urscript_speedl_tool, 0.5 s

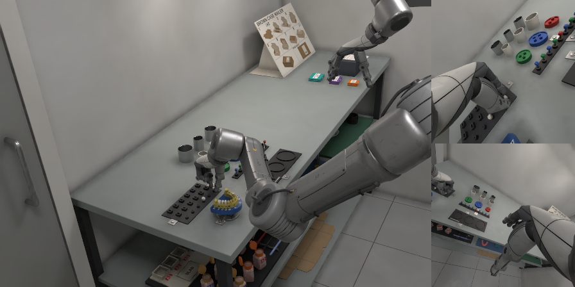R 359 535 1306, 0 100 0, -72 0 70, 104, tips 9 -10 133, 25 112 135, 7 113 135, -11 113 131. L -70 818 1210, 0 100 0, 59 1 -81, 5, tips 16 -35 134, 17 -66 135, 6 -47 80, -10 -43 71. Base. Camera 843, -4 48 88, 100 8 0

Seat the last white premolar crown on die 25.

speedl(in_tool([0.000, 0.000, 0.000, 0.00, 0.00, 0.00]), a=5) # right
rq_move(0) # right
set_thumb([0.000, 0.000, 0.000]) # right
set_index([0.000, 0.000, 0.000]) # right
set_middle([0.000, 0.000, 0.000]) # right
set_ring([0.000, 0.000, 0.000]) # right
speedl(in_tool([0.000, 0.000, 0.000, 0.00, 0.00, 0.00]), a=5) # left
rq_move(255) # left
set_thumb([0.001, -0.008, -0.002]) # left
set_index([0.002, 0.007, -0.001]) # left
set_middle([0.000, 0.000, -0.002]) # left
set_ring([0.000, 0.000, 0.000]) # left
set_base([0.000, 0.000, 0.000])
